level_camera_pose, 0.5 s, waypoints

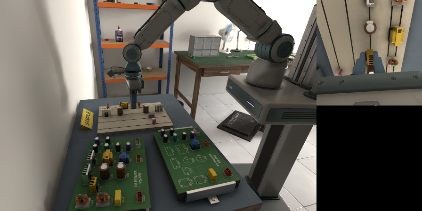R -94 361 714, -1 100 -1, -30 0 96, 16. Camera 423, 2 45 89, 100 -4 0
R476590429499600499470500596016

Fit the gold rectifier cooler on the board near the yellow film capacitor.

R489581405500600500433500574000
